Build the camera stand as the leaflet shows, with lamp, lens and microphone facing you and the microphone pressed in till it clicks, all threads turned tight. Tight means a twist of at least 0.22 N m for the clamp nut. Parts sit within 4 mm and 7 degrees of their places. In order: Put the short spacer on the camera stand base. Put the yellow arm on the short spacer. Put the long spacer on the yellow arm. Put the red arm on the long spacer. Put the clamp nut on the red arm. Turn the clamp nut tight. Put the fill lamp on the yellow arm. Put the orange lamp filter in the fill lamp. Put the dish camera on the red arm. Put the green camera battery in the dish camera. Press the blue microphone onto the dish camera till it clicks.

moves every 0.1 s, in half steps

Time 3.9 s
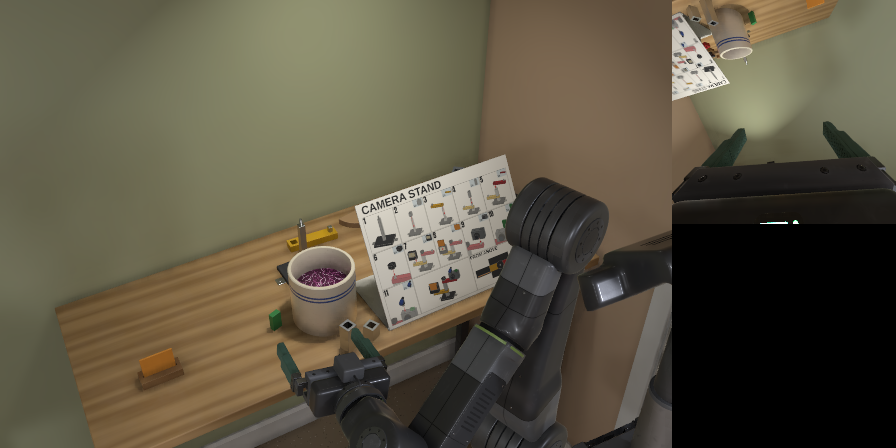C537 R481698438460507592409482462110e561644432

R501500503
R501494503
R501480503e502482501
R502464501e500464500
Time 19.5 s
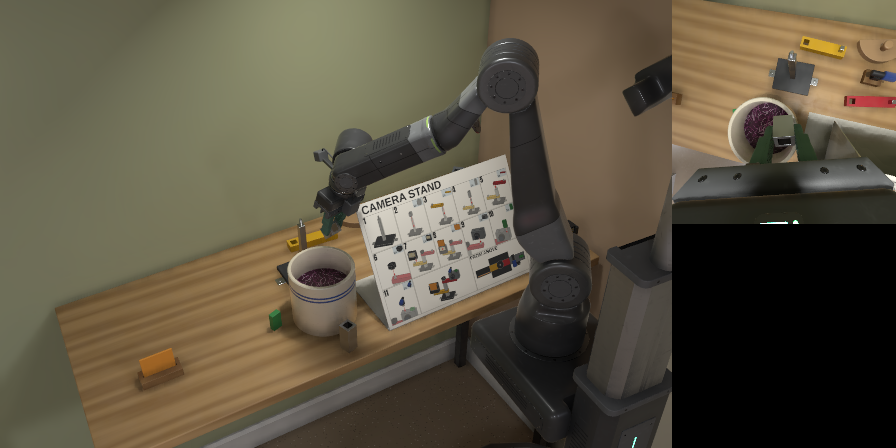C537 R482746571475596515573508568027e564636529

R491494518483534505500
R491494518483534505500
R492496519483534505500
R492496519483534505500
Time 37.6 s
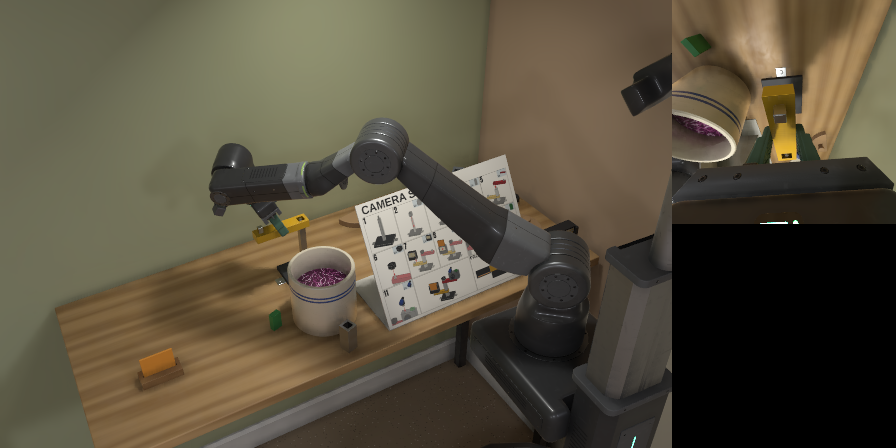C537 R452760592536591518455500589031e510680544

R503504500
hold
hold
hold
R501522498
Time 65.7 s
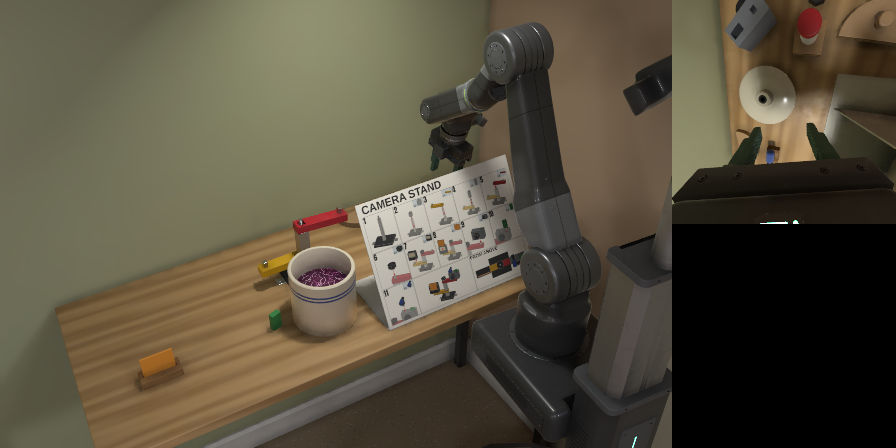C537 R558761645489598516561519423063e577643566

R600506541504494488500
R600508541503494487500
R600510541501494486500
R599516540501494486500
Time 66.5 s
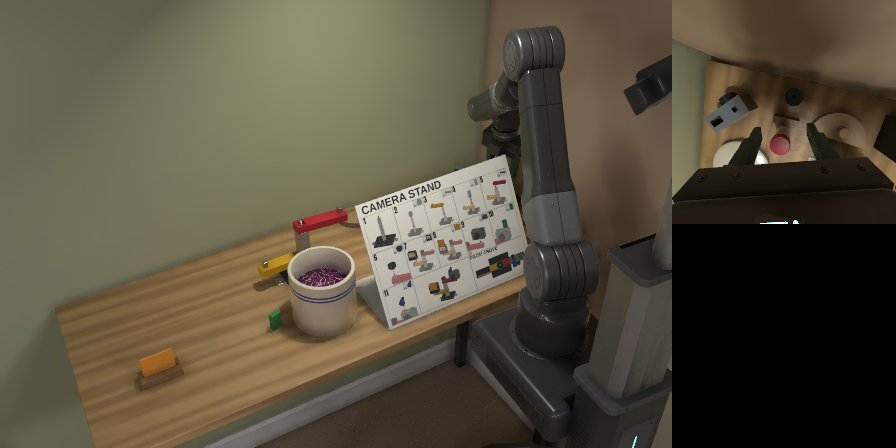C537 R597771661505599516570508429063e589652585

R549572509493492489500
R530562504495496493500
R517544501498498496500
R507520498
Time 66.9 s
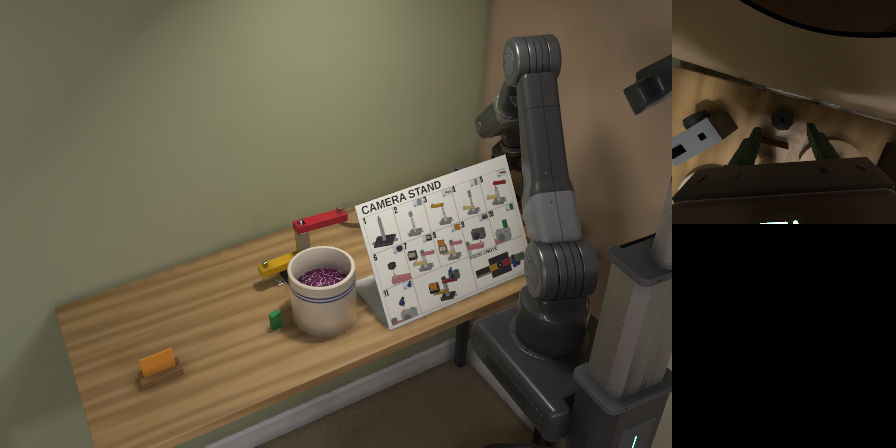C537 R607786663510599511573500432063e591660595

hold
hold
R498498499
hold
R497498498
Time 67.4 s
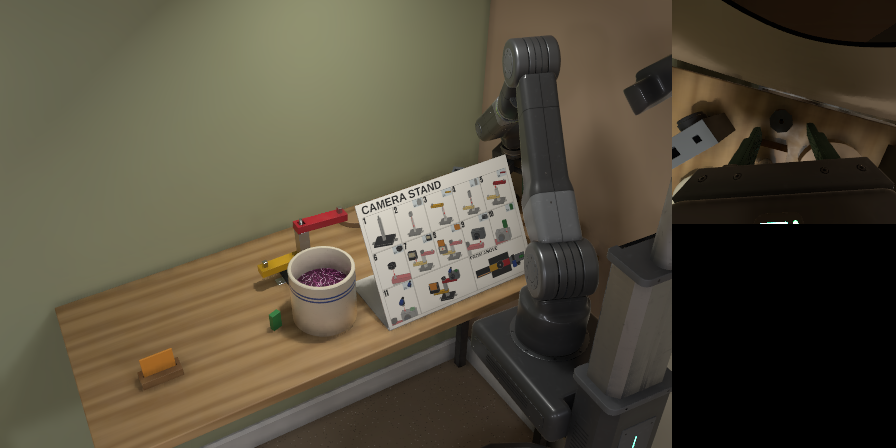C537 R608787663511599512573500432063e591661595

R496498499
hold
hold
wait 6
R500516503
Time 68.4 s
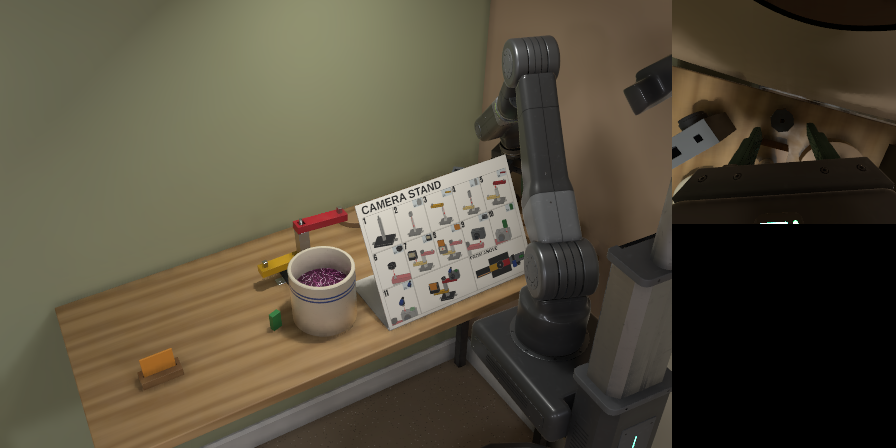C537 R607787664511599512573500432063e591661595

R502532507
R502540507
R503536505
R503530502
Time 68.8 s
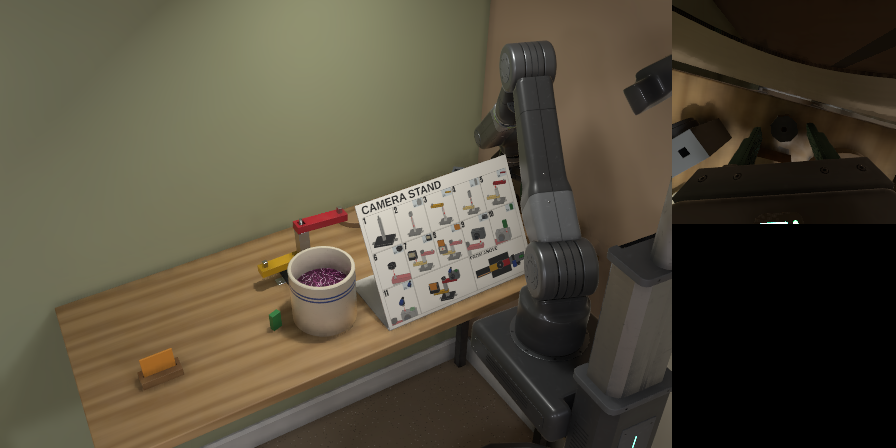C537 R608795665511599511573500432063e590666600

R503522500
hold
R498502499
R498498499
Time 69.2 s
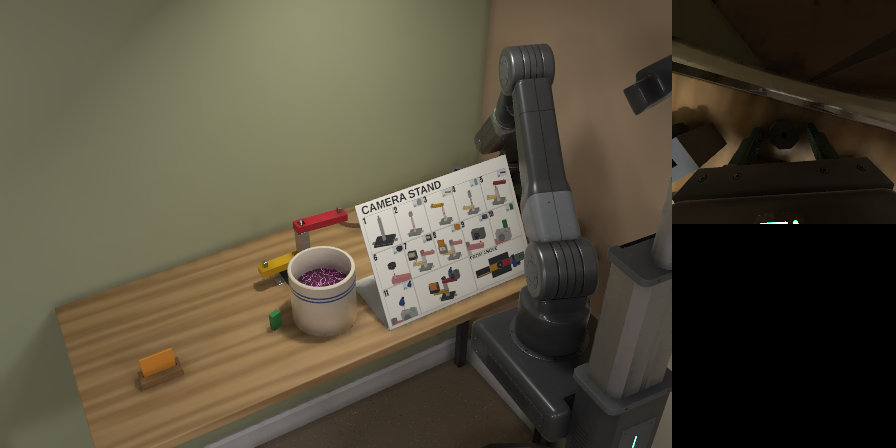C537 R608798666511599512573500432063e591668602

R498498499500500500460
R500498497500500500460
R500498497500500500460
hold
R498498499500500500460
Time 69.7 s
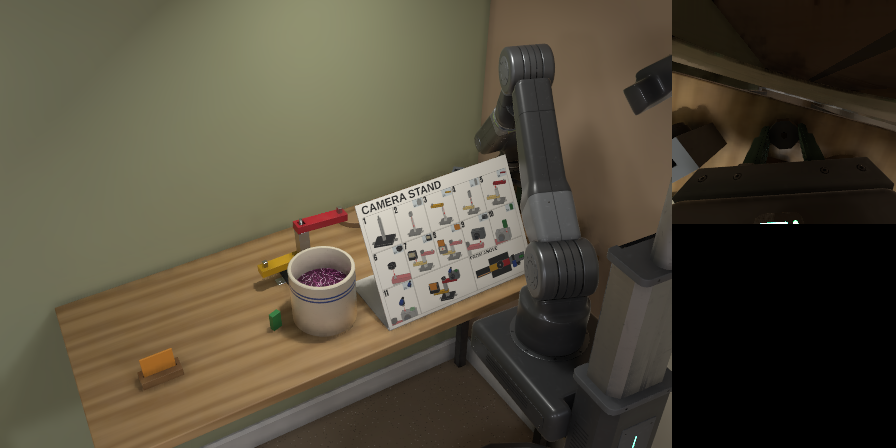C537 R608798666511599511573500432038e591668602

R498498499500500500462
hold
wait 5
R496472502503496500500
R489446507504490498500
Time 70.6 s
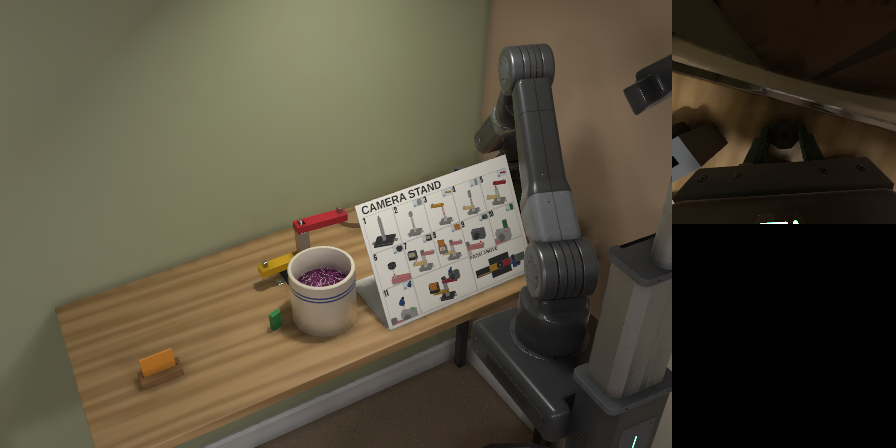C537 R608796666511599512574500433038e590667601

R473438514507480498500
R461444523508472499500
R456452524511468499500
R453458521512466497500
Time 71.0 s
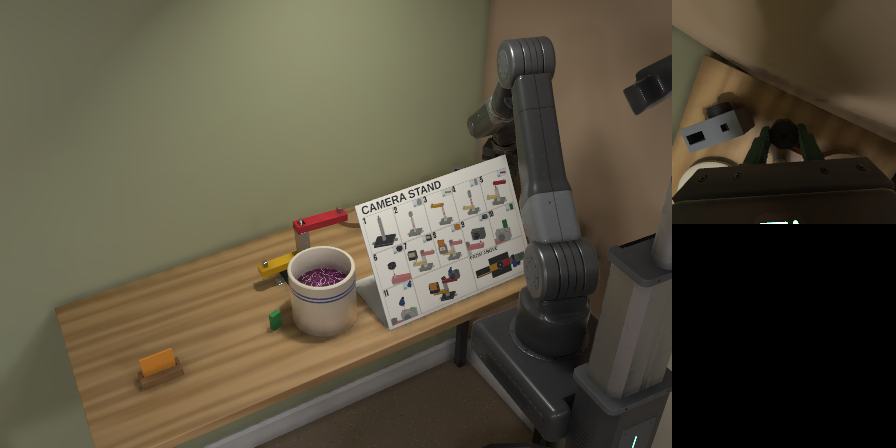C537 R600784671509598520585503448038e588661595

R451464517511466496500
R449468513510466497500
R445472508510466497500
R442474502510466497500
